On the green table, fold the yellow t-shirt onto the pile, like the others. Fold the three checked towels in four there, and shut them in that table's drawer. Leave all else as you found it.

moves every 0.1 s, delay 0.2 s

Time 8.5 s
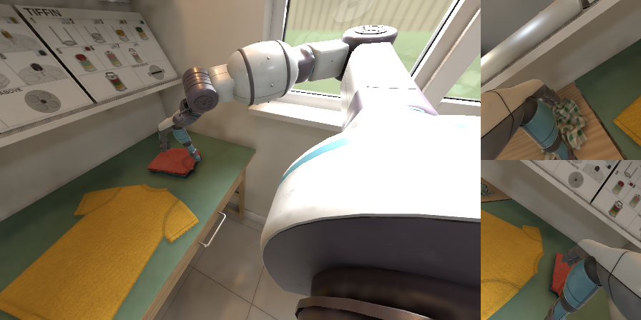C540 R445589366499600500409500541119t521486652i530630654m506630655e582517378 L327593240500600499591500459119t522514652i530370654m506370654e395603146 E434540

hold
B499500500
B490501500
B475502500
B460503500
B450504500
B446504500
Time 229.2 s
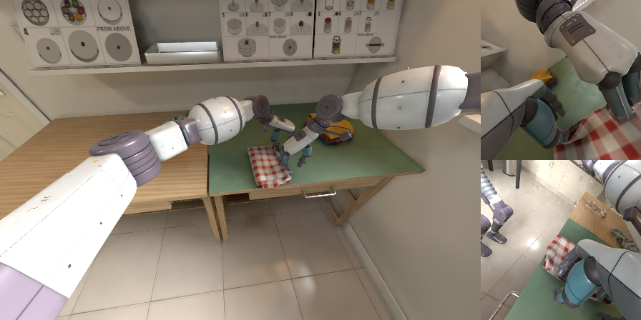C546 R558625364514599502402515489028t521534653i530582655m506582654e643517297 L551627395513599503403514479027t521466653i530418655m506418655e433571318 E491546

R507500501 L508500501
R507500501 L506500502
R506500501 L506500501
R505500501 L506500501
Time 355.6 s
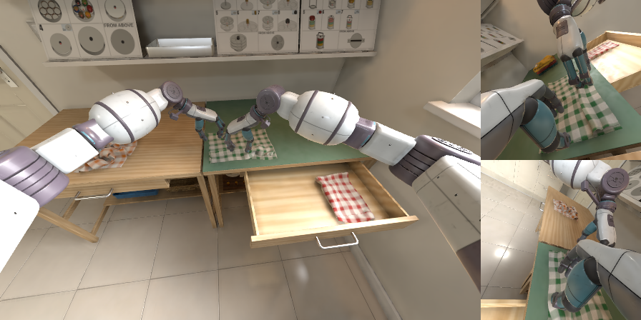C546 R498617382504600500403504525047t521524653i530592655m506591655e616574316 L466620405509600503405509470047t521476653i530409654m506408654e385568299 E491546

R476503488499490499500e481501510 L499501502500503500500
R476503489500491500500e481499510 L499502502500502500500
R476503490500491500500e481502508 L500502501500502500500
R477503491500491500500 L500501501500502500500
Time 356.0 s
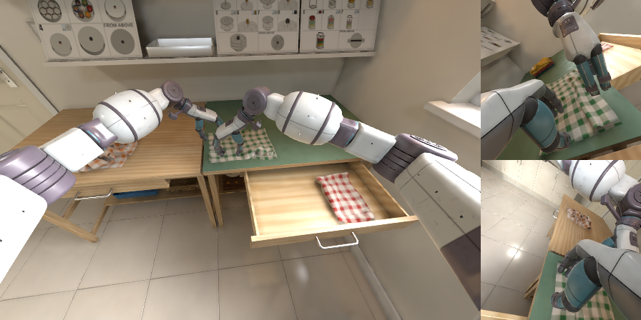C546 R488619376506600499401506509047t521524653i530592655m506591655e607575320 L466621406509600502404509475047t521476653i530409654m506408654e387569301 E491546

R478504491500492499500 L499501501500502500500
R478503492500493499500 L500502501500502501500
R479502493500493500500 L500502501
R487502496 L500501501500501500500
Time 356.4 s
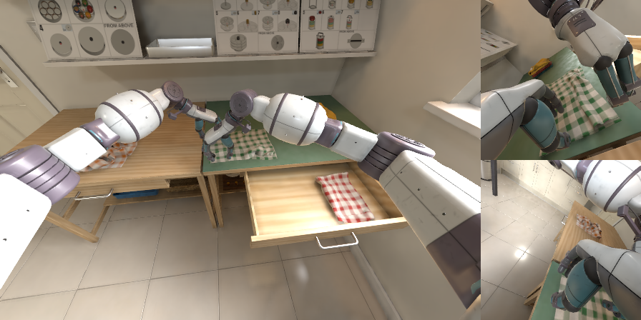C546 R478621372507600501400507496047t521524653i530592655m506591655e599577324 L465622406509600502403510478047t521476653i530409654m506408654e389570302 E491546

hold
hold
hold
B504500500
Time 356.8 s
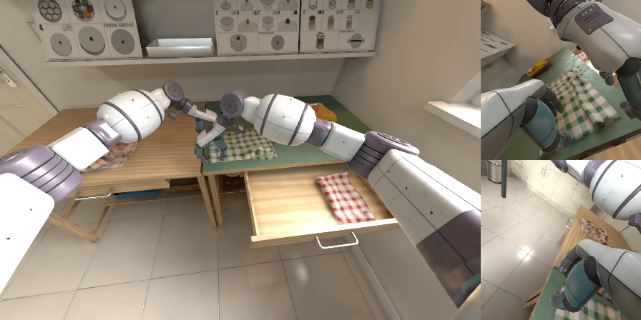C546 R472621370507600501401507490047t521524653i530592655m506591655e594578325 L466622406509600502403509480047t521476653i530409654m506408654e390570302 E491546

B517500500
R500501501 B531499500
B539499500
B536499499
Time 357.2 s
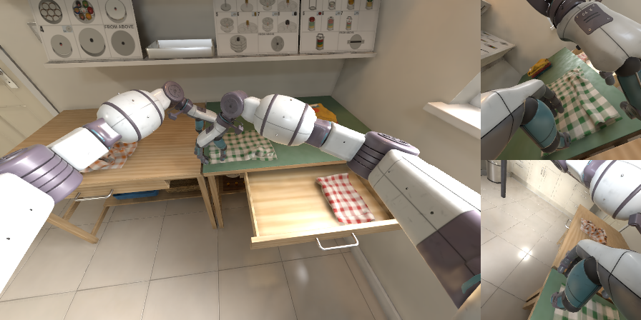C545 R472621371507600502401507490047t521524653i530592655m506591655e594578327 L465621407509600503403509480047t521476653i530409654m506408654e389570304 E491546

B523499499
hold
hold
hold
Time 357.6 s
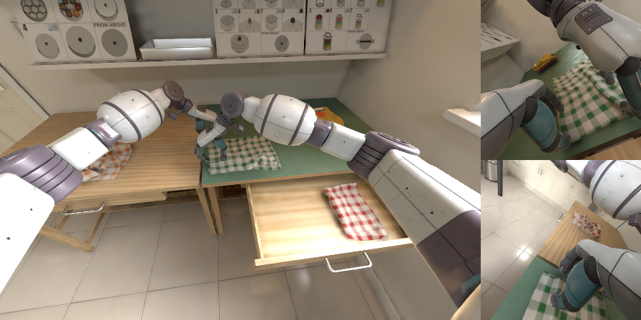C546 R472622369507600500401507490047t521524653i530592655m506591655e594577323 L466624405509600501403509479047t521476653i530409654m506408654e390569300 E491546

hold
hold
hold
hold
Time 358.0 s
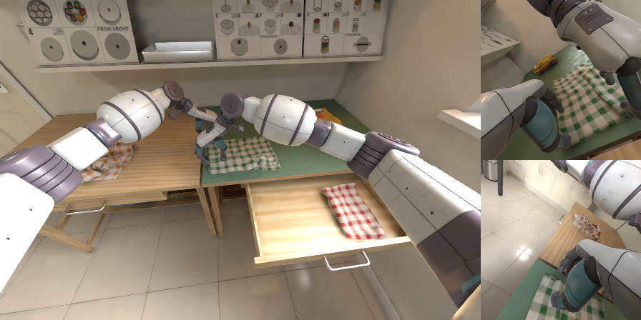C546 R472621370507600501401507490047t521524653i530592655m506591655e594578326 L465622407509600502403509480047t521476653i530409654m506408654e390570303 E491546

hold
hold
hold
R500504500 L500504501
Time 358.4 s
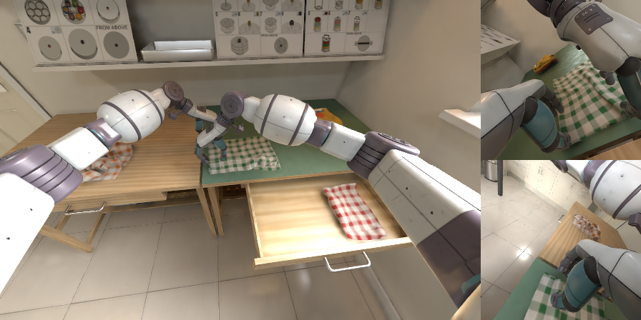C546 R472621370507600501401507490047t521524653i530592655m506591655e594578326 L465622407509600502403509480047t521476653i530409654m506408654e390570302 E491546

R500506499500500501500 L500506500
R500507498 L500508499
R501508498500500502500 L500508499500500501500
R500509498 L500509500
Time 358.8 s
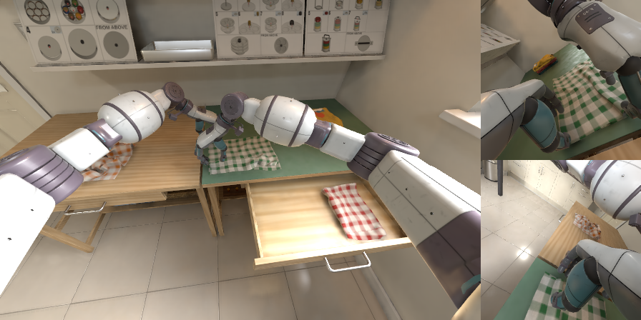C546 R472622370507600501401507490047t521524653i530592655m506591655e594579325 L466623406509600502403509479047t521476653i530409654m506408654e390570302 E491546

R501509498499499502500 L500509500
R500509498 L500510500
R500509498500500501500 L500509499500499501500
R500507498500500501500 L500508499
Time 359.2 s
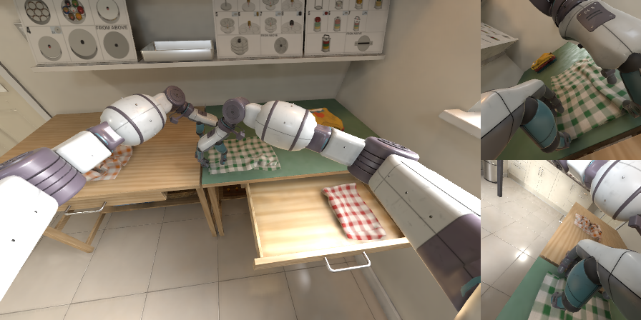C546 R472626369504600500401504489047t521524653i530592655m506591655e595581323 L465627406508600502402508480047t521476653i530409654m506408654e391572302 E491546

R501506498500500501500 L500506500
R500504499500500501500 L500504500
R500502500
R500500500
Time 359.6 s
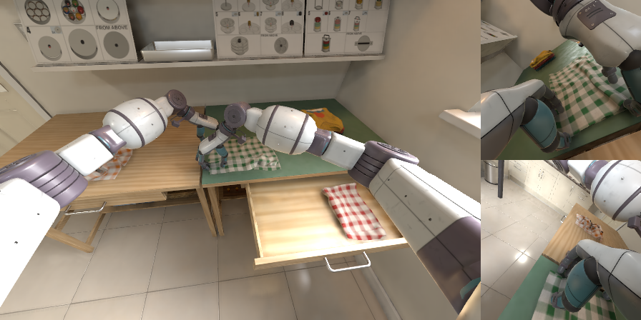C546 R472629368502600500401502489047t521524653i530592655m506591655e596583322 L465631406507600502403507479047t521476653i530409654m506408654e391574302 E491546

hold
hold
R500502500 L500502501
R500503500 L500503501
R500504500 L501504500
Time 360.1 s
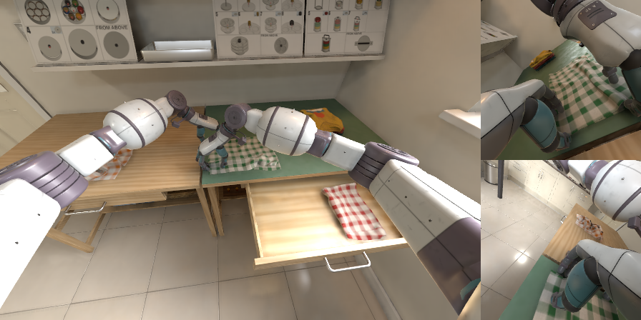C546 R472630368502600500401502489047t521524653i530592655m506591655e596584322 L465631406507600502403507479047t521476653i530409654m506408654e391574301 E491546

R500504500 L501504500
R500505500 L500505500
R500505501
hold
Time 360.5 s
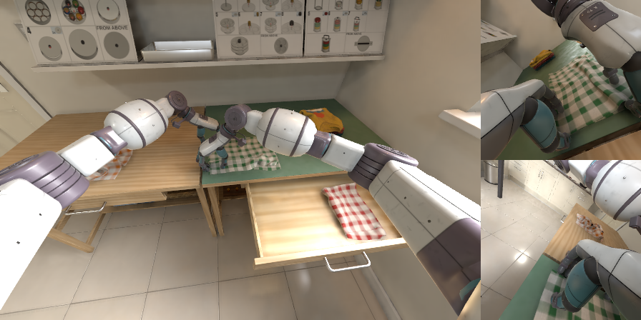C546 R472631368502600500401502489047t521524653i530592655m506591654e596585322 L465632406507600502403507479047t521476653i530409654m506408654e391574302 E491546

R501505501t500503500i500498500m500499500 Lt501499500i500501500m500501500
Rt500507499i500496499 L501505501t501497500i500502500
R502505501t501513498i500492499m500496500 L502505501t501491499i500506499m500503499
R503505501t501518497i500488498m500494499 Lt501484498i500509499m500505499
Rt501515497 L503504501t502482497i500509498m500505499
R503505501t501511498i500493499m500492499 L504504501t502483497i500507499m500505499
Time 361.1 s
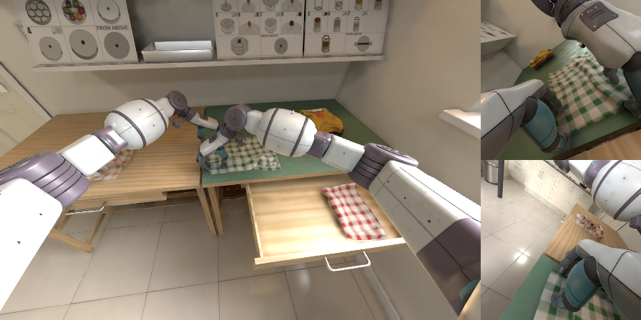C546 R472631368502600501401502489042t521528653i530588654m506591654e596585322 L465632407506600502403507479045t521476653i530411654m506409654e392574302 E491546

R504504501t500506499i500495499m500492499 L504503501t501489498i500506499m500505500
R504504501t500504499m500492499 L503503501t500493499i500505500m500505500
R504504501t500504499i500496499m500493499 Lt500494499i500504499m500504500
Rt500504499i500496499m500493499 L502503501t500493498i499504499m500504499
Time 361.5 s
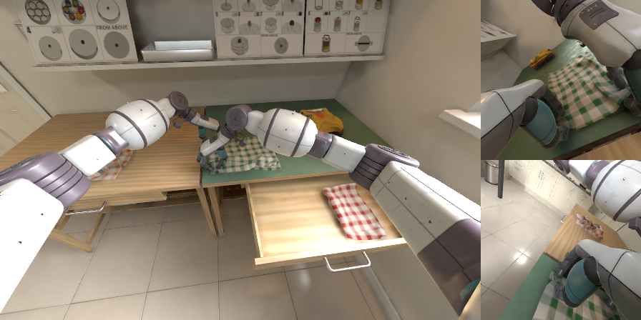C546 R473631368501600501401501489019t523544650i530578653m506587654e597585321 L466632406507600502403507479021t523459650i530420653m506415653e392574302 E491546

R503505500 L503504501i499504499m500505499
R503505500t500504500i499497500 Lt500495499
R504505501i499497500m501495500 L502503501i500503500
R504505501 L503504501t500495499m500502500
